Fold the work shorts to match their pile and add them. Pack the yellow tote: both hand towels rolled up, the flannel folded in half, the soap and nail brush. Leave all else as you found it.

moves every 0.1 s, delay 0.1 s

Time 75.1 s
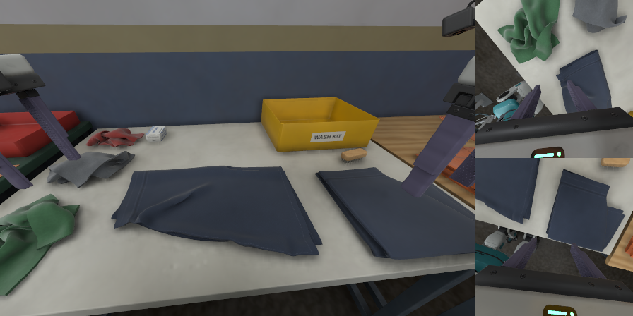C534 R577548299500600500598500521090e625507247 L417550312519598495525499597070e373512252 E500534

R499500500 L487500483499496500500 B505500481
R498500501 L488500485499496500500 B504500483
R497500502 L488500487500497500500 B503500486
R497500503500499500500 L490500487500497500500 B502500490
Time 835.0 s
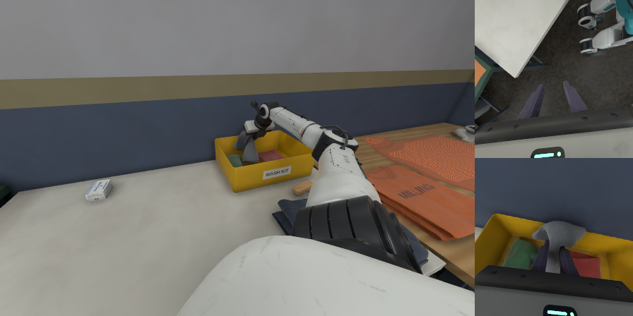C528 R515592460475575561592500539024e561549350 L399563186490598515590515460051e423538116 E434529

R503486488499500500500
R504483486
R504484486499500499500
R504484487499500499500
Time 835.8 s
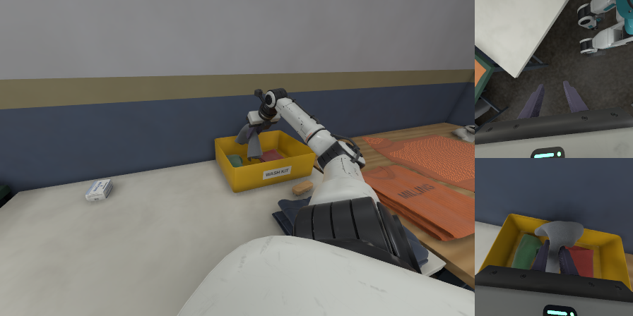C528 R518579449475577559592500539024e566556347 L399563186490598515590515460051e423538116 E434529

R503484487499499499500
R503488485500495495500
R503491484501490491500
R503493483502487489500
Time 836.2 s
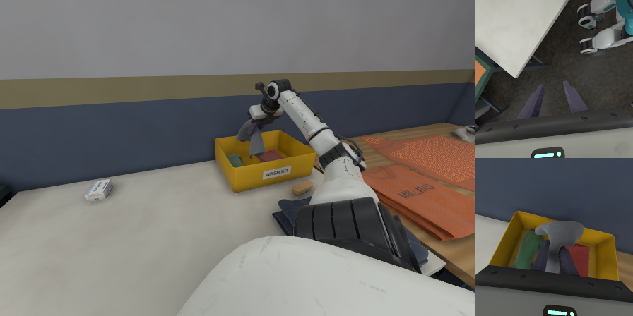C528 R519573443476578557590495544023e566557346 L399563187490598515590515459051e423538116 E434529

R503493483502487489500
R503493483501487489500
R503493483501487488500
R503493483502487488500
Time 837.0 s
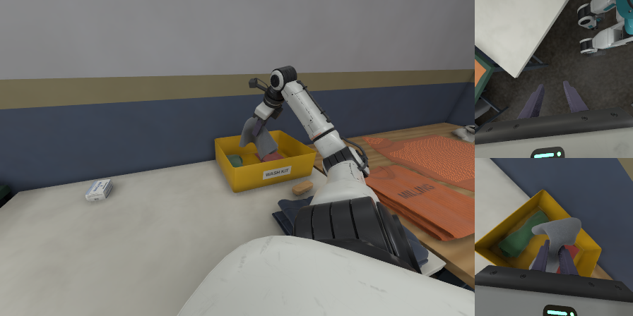C528 R522566428481582553559466573023e568559345 L399563186490598515590515459051e423538116 E434529

R503493484502487489500e504498498
R502496485502486489500e505499497
R501498485502485489500
R501500485502484490500
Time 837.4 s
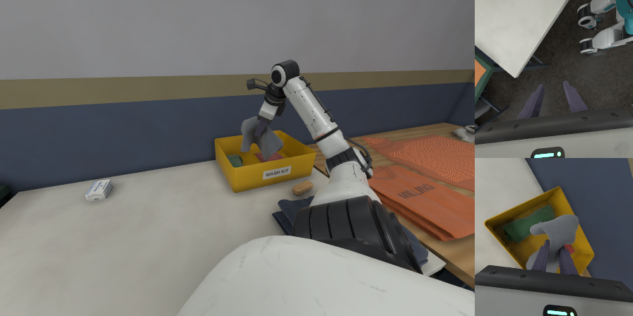C528 R523564421484583553536455582023e570559344 L399563186490598515590515460051e423538116 E434529

R502501484502484491500
R502500484502484491490
R502499485502484490500
R502500485502484490500
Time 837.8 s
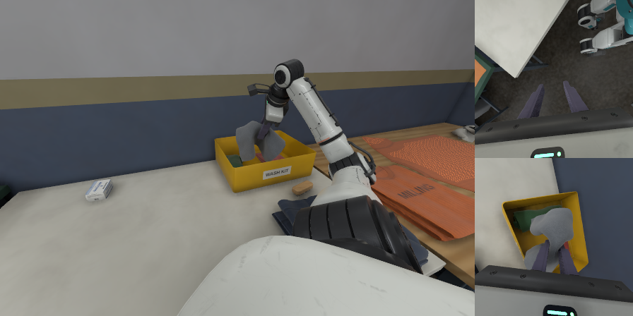C528 R524564414484584552508449585022e571561342 L399563186490598515590515459051e423538116 E434529

R501500485503484490500
R501500485502484490505
R501501485502484490500
R502500485502484490500
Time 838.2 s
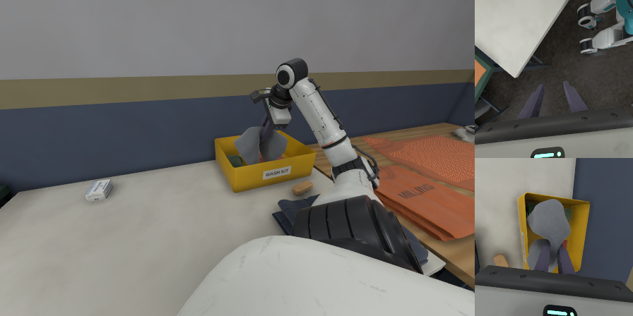C528 R524564407484585551480447582017e573563341 L399563186490598515590515460051e424538116 E434529

R502500485502484490500e507500495
R502500485502484490500e511496493
R502500485502484490500e511497493
R501500485502484490500
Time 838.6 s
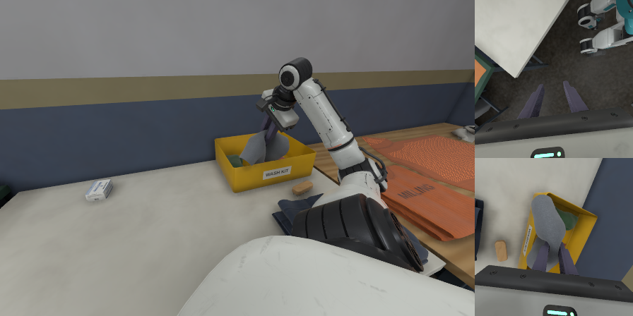C528 R525564401485585551453449572022e576563338 L399563187490598515590515459051e424538116 E434529

R501500485502484491500
R501501487502484491500
R501503490501484491500
R501505491501485491500
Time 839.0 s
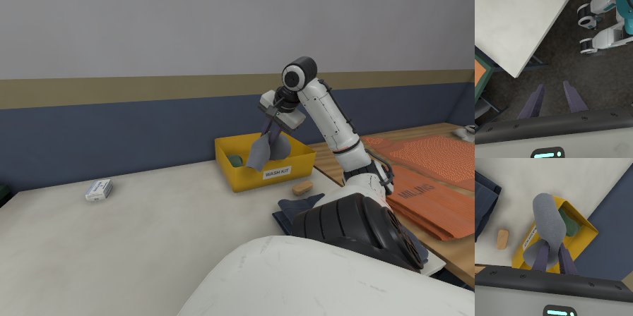C528 R526564395485585550430455556022e578564336 L399563187490598515590515460051e423538116 E434529

R501505490501485492500
R501504490501484492500
R500504491501484491500e507498495
R500504491501484491500e507496495
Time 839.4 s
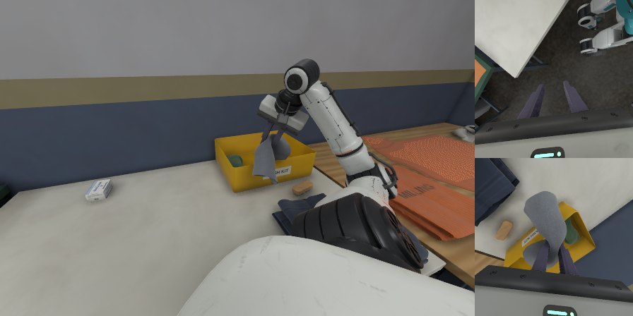C528 R526566391484587547414464537022e580565335 L399563186490598515590515459051e423538116 E434529

R500504490501484491500e505498496
R501504490501484491500e503499497
R501504491501484491500e505499496
R501504491501484492500e504498496
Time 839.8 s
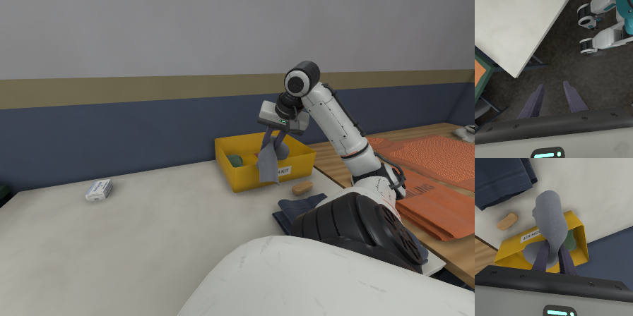C528 R526568386485588545404477514022e582564333 L399563187490598515590515459051e423538116 E434529

R501504490501485492500e504498496
R501504490501485491500e505498496
R501505491501484491500e503497497
R501505491500484491500e504498497
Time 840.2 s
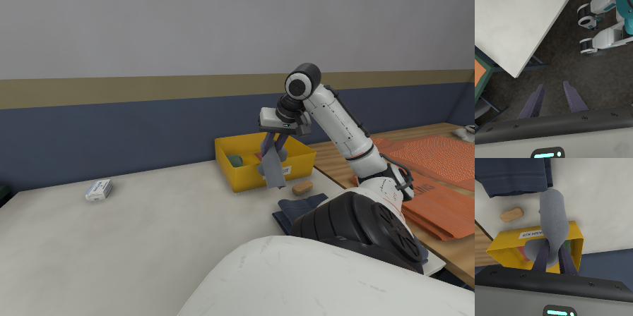C528 R527570382487589543401490490022e584563331 L399563186490598515590515460051e423538116 E434529

R500505491500485492500e505498496
R500507497498491495500e501499499
R499510503496497497500e497500503
R498512505495500498500
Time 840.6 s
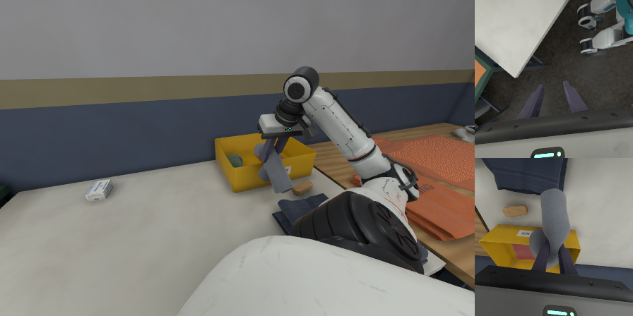C528 R527573380488591539404499473022e585562330 L399563187490598515590515460051e423538116 E434529

R498512505495500498500
R499512505494500498500
R499511505495500499500
R499507504497500499500
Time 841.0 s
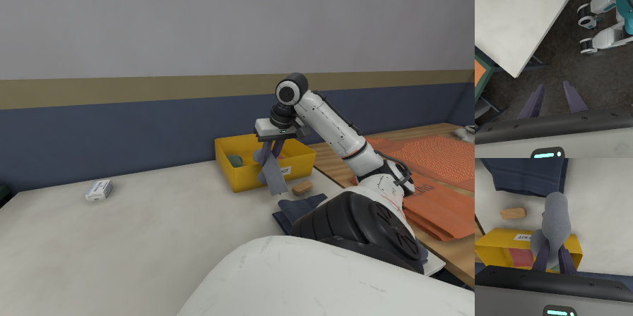C528 R526579382491594531404499473022e584561332 L399563186490598515590515459051e424538116 E434529

hold
hold
hold
hold
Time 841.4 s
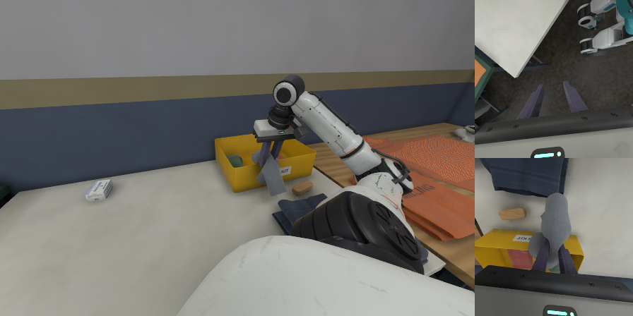C528 R526580383491595530404499473022e584561332 L399563186490598515590515460051e424538116 E434529

hold
hold
hold
hold
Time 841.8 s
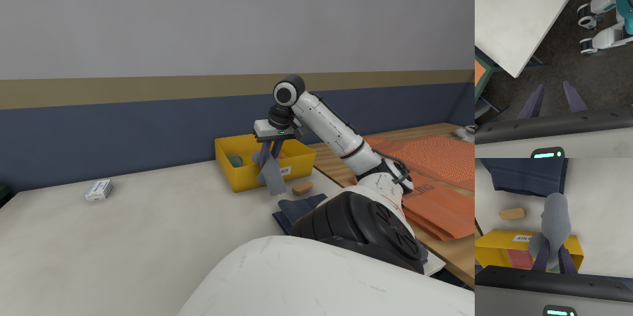C528 R526580383491595530404499473022e584561332 L399563186490598515590515460051e424538116 E434529

hold
hold
hold
hold
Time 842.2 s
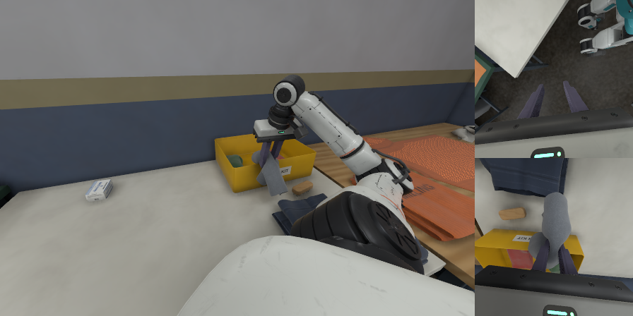C528 R526580383491595530404499473022e584561332 L399563186490598515590515460051e424538116 E434529

hold
hold
hold
R499492503503500501500
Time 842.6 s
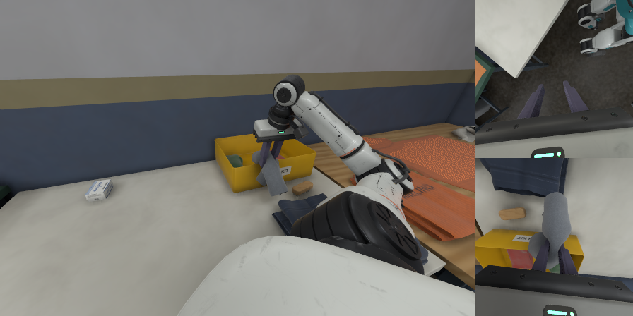C528 R526580383491595530404499473022e584561332 L399563186490598515590515459051e424538116 E434529

R499484506505500502500
R499482507506500502500
R499482507506500501500
R499482507505500501500
